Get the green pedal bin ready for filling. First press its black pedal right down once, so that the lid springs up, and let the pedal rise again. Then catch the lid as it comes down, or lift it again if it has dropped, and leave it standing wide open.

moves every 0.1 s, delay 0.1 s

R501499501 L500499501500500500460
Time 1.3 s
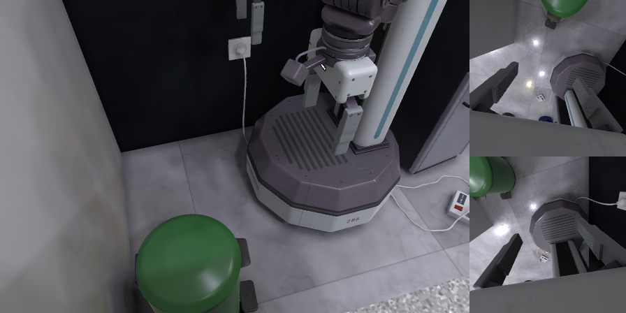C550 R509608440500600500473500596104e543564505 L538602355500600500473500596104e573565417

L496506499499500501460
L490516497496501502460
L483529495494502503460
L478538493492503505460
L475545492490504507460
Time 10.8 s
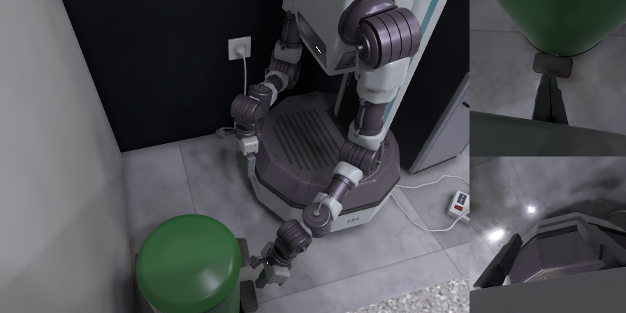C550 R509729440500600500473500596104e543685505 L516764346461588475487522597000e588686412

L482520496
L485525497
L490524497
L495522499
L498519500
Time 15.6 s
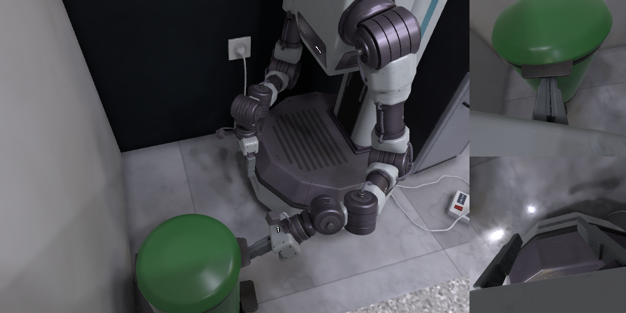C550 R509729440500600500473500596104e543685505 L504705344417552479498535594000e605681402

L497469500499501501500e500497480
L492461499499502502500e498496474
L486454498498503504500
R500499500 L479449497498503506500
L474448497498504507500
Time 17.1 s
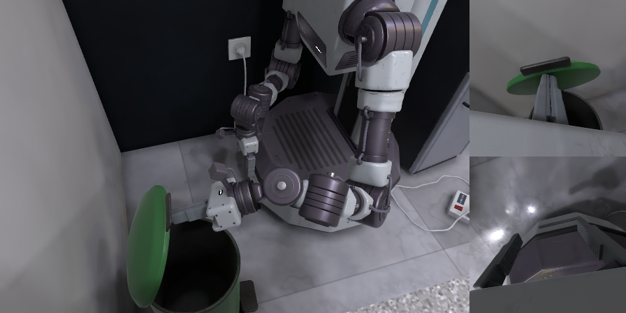C550 R509729440500600500473500596104e543685505 L464648338404527488501544590000e573670362

L450485494497503507500
L454489494498503506500e461495508
L462494495499502504500
L469497496
L479499497
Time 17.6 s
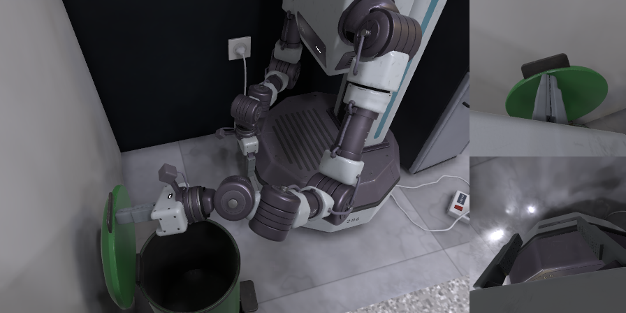C550 R509729440500600500473500596104e543685505 L441642334402517492501547588000e553667364

L487500499
hold
hold
L500499500
hold
hold
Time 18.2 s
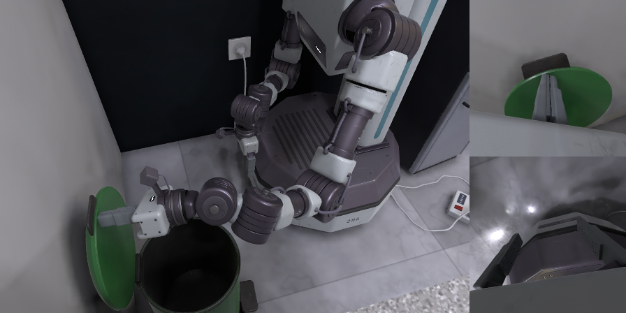C550 R509729440500600500473500596104e543685505 L435642333402517492501547588000e548666364

L512495502500500501540
L525491504500500501540
L540487507500500500540
L547484508500500500540
L553483509500500500540
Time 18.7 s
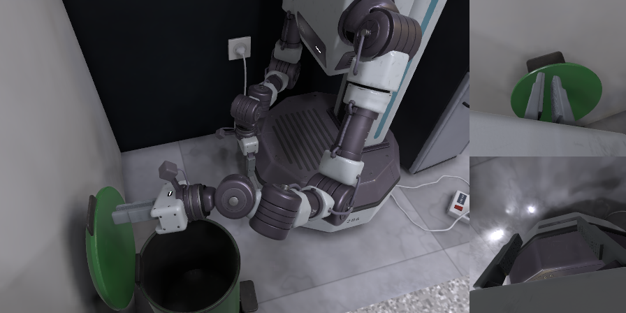C550 R509729440500600500473500596104e543685505 L445639335402516492501547588018e554667363

L553483509500500500540e537500488
L549484509499500500540
L541486508500500500540
L530490506500501500540
L521492504500501500540
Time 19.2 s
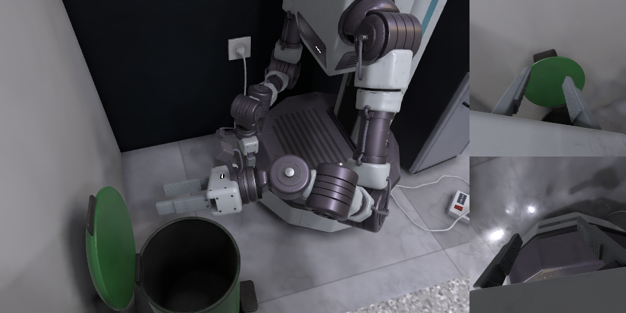C550 R509729440500600500473500596104e543685505 L468632339402516491500547588063e572667357

L511496503500501500537
L504497501500500500500
hold
hold
L501499501
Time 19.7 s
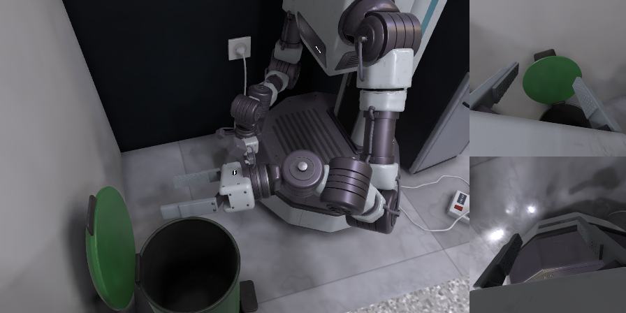C550 R509729440500600500473500596104e543685505 L471630339402516492501547588104e576666355

hold
hold
hold
hold
hold
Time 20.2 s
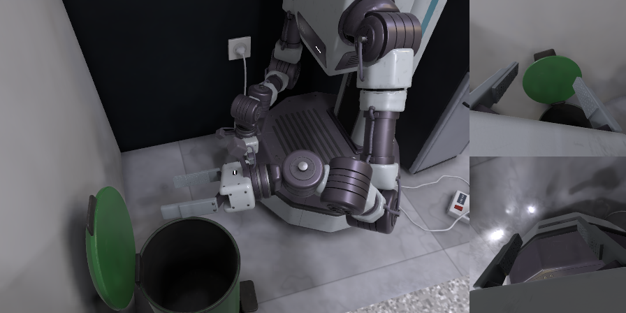C550 R509729440500600500473500596104e543685505 L472630339402516492501547588104e577666355

hold
hold
hold
hold
hold
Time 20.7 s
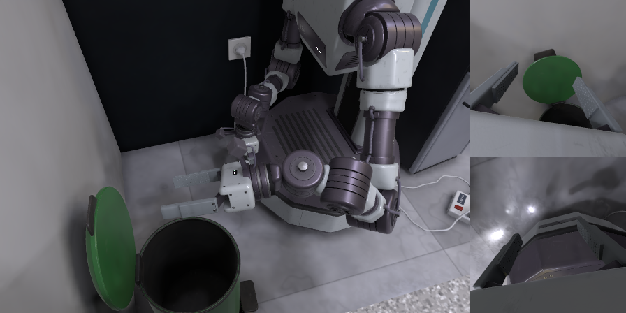C550 R509729440500600500473500596104e543685505 L472630339402516492501547588104e577666355

done
